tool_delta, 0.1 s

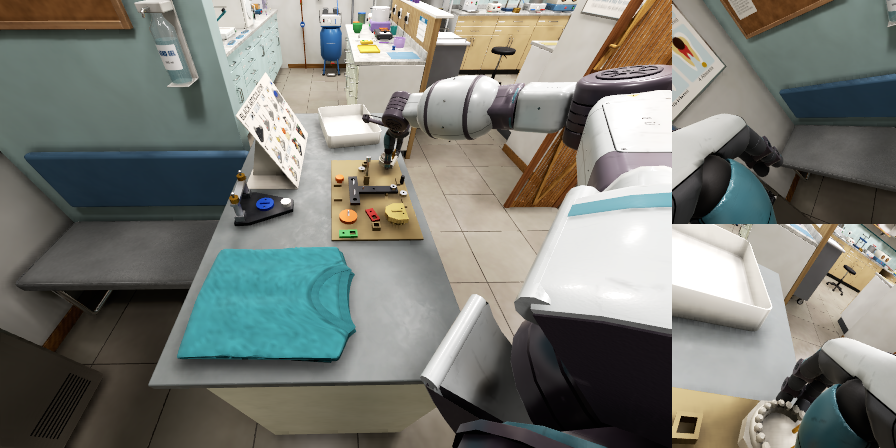R 209 521 865, 0 100 0, 40 0 91, 68, tips 21 13 153, 33 102 155, 9 101 154. L -562 103 207, 0 100 0, 73 1 -68, 119, tips 22 14 152, 30 -130 154, 6 -130 154. Base. Head -47 45. Camera 570, 0 71 70, 100 0 0

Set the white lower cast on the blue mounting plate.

R501497501500499519486t501523498i499489499m500489498 L500500500 B500500500
